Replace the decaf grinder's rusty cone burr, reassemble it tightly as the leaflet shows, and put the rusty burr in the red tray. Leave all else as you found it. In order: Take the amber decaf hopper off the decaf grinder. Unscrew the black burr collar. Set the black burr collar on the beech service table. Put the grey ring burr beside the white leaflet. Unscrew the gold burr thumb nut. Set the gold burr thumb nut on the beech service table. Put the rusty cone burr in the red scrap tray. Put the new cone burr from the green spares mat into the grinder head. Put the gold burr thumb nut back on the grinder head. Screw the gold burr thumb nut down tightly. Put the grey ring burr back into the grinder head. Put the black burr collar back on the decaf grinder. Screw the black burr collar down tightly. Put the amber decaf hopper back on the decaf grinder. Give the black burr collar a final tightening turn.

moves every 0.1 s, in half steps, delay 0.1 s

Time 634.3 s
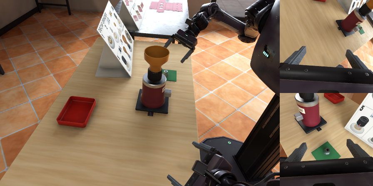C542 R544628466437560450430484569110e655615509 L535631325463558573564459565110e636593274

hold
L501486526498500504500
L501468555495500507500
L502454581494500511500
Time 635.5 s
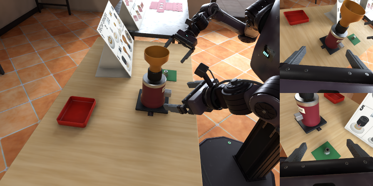C542 R544629467437560450430485569110e655615509 L534604374451559564571484569110e612599283

L502442599492502512500e406462545
L501442598491502514500e409434542
L503444594491502514500e418418543
L504454577494500511500e435432547
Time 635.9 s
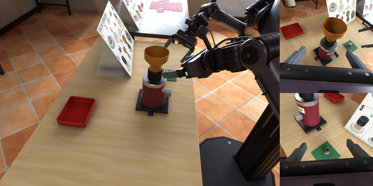C542 R544629467437560450430485569110e655615509 L534591396446558561573496568110e592586293

L502466554495500507500e455448537
L503482527e477472520
Le495492504
L503498497
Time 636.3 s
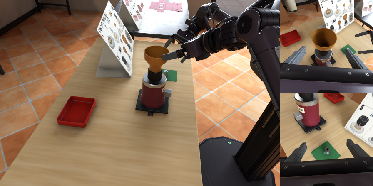C542 R544629467438560450430485569110e655615509 L533587404444558559573500569110e586579298

hold
hold
hold
L504498499
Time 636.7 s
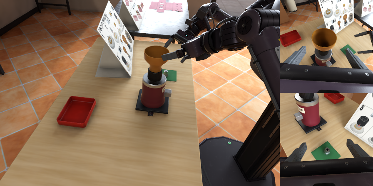C542 R544629467437560450430485569110e655615509 L533587404444558559573500569110e586579298

L505498496
L505498496
hold
hold
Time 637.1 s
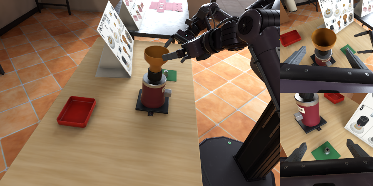C542 R544629467437560450430485569110e655615508 L534587404444558560573500569110e586579298

L487494501
L473490505500500503500
L472500514
L477514520
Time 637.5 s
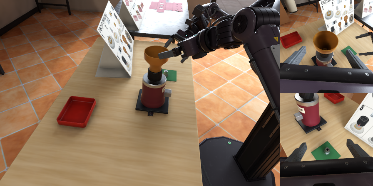C542 R544629467437560450430485569110e655615509 L529586405444557559573501569110e585579300

L479520521
L479522521
L480522523
L480522523
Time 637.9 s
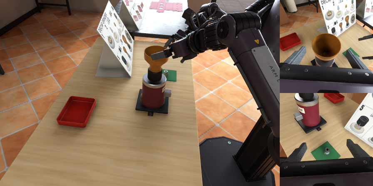C542 R544629467437560450430485569110e655615508 L524591411444557559573501568110e582581305

L480522523
L480522523
L482520522
L482518519
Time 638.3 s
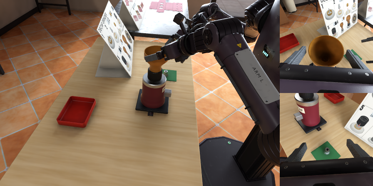C542 R544629467437560450430485569110e655615508 L519596416444557559573501569110e580583309

L491512511
hold
hold
hold
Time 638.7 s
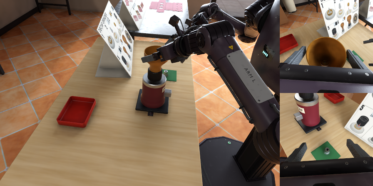C542 R544629467437560450430485569110e655615508 L517598418444557559573501568110e580584310

hold
hold
L503496497
hold
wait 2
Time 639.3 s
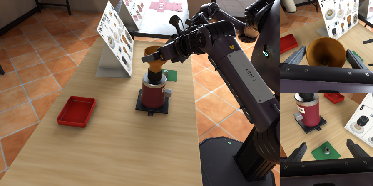C542 R544629467437560450430485569110e655615508 L517598418444557559573501569110e580584310

R502498499500500500466 L502500499500500500479
hold
hold
L503498497
hold
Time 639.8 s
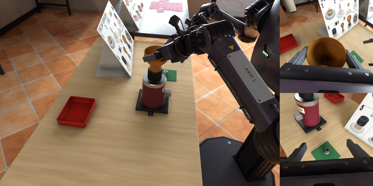C542 R544629467438560450430485569099e655615509 L517598418444557559573501569095e579584310

hold
hold
hold
Re495508497
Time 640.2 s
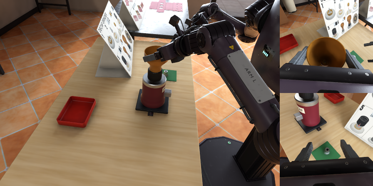C542 R544629467438560450430485569076e655615509 L517598418444557559573501569094e580584310

Re487522488
Re481530482
R502496496497504497500e478522487 L503494497
R494492484486522478500e460508512 L504476499
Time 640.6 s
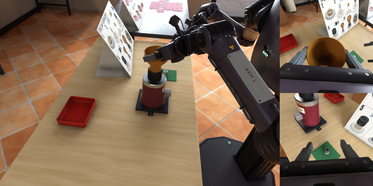C542 R544629467438560450430486570076e652620505 L517598418444557559573501569094e579584310

R488488468470540457500e432488538 L505458496
R483484462465552448500 L500454476499494498500
R483484462464558447500 L499460453499490498500
R484482461464562447500 L497472430500486497500
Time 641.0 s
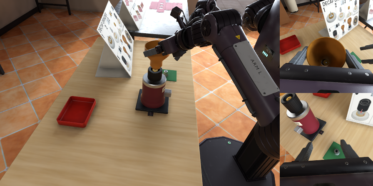C542 R540626459444570456462526589076e636614515 L517589413442558557570501571094e579579309

R484482458465564448500 L496490410499482496500
R485482462470560454500 L494498409497482497500
R492488475481542469500 L497502436497488497500
R497492487487526482500 L501500462499492498500
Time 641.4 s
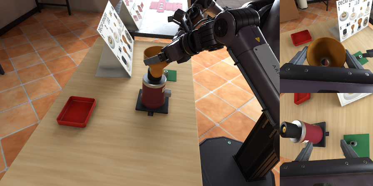C542 R537623452452579462512549586076e618597525 L515588395437560549561499579094e585578300

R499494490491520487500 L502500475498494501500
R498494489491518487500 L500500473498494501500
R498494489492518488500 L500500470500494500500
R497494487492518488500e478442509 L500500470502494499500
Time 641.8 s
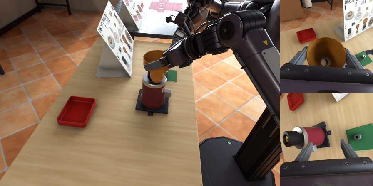C542 R536622450454581464530552580076e613586527 L515589390435561546557500582094e587578297

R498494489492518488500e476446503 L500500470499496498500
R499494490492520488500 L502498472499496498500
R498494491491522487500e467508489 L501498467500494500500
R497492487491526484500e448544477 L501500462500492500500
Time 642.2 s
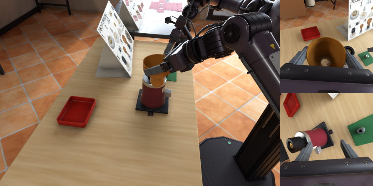C542 R534621447457584466547553570076e608580527 L515589383434561543554500584094e590578294

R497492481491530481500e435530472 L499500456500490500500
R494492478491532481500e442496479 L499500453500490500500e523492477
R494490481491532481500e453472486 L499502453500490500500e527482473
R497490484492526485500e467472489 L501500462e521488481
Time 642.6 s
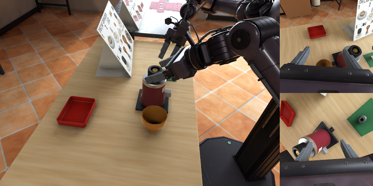C542 R533620443462587469570549552076e596580523 L514589374431561538548500588089e595576289

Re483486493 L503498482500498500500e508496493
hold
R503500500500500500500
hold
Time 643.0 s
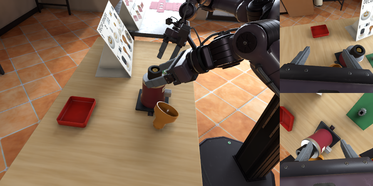C542 R532619443463588470574547547076e594578522 L514589372430561537547500588089e596575287

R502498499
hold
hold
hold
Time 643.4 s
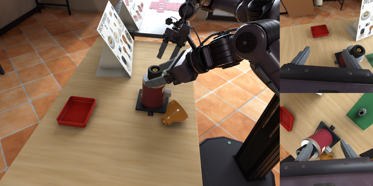C542 R532619442463588470574547547076e594578522 L514589371430561537547500588089e596575287

hold
hold
L518518508474518501521e490480506
L533536519449536502500e481446514
L542546530436548503500e480412520
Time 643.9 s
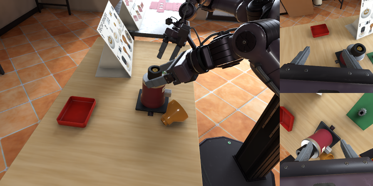C542 R532619442463588470574547547076e594579522 L516592373433566535555511583089e594570289

L548554530431558500500e480396531
L549556526431562497500e474408547
R504500499 L549556526434566494500e474418555
L549556526437570492500e473424566
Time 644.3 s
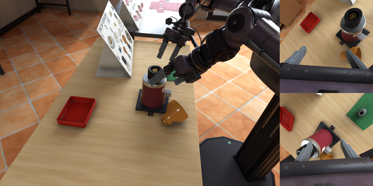C542 R532619443463588470574547547076e594578522 L526604380447582523583544536110e590549297

L549554526440572489500e475426575
L549552526444574485500e479432585
L549552526449576481500e479446591
L549552526453578477500e475470589
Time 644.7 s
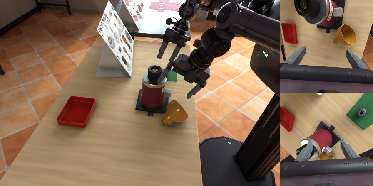C542 R532619443463588470574547547076e595578522 L536617385465593508587536467110e585534315

L549550526458578476500e475484589
L543544521465568478500e488480586
L536534516474556480500e494482575
L521516508487532488500
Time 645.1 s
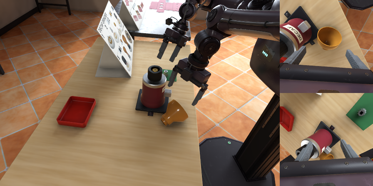C542 R532619443463588470574547547076e594578522 L545627391482598493558505419110e582530333

L508504501
L503500497
hold
hold
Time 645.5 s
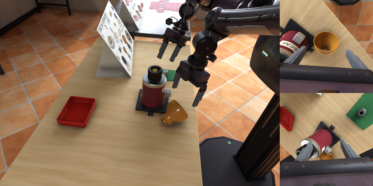C542 R532619442463588470574547548076e594578522 L547629392485598491551500414110e581530334

hold
hold
L503500500
hold
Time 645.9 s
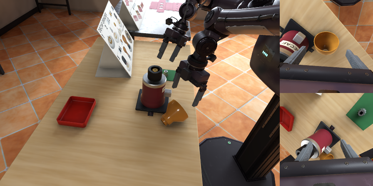C542 R532619443463588470574547547076e594578522 L547629392485598491551500414110e581530334

hold
hold
L500516497
L498536494
L493544492
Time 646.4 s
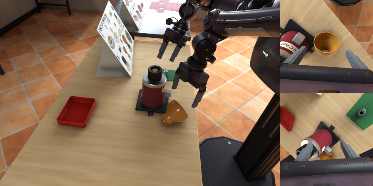C542 R533619443463588470574547547076e594578522 L547633392485598491551500414110e580532335

L493544492500498500500
L495544494
L498544494
L498542494
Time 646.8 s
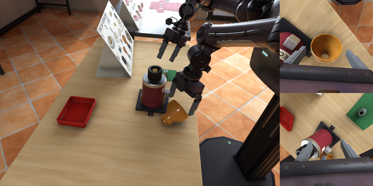C542 R532619443463588470574547547076e594578522 L545643391485598491552500414110e577538336

L495540494
L496532495
L499522496
L500510497
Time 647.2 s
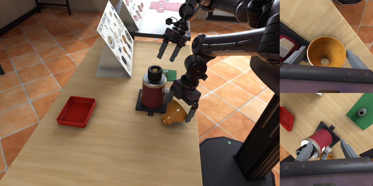C542 R532619443463588470574547547076e594578522 L544651390485598491552500414110e575542337

hold
hold
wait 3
L502498496
hold
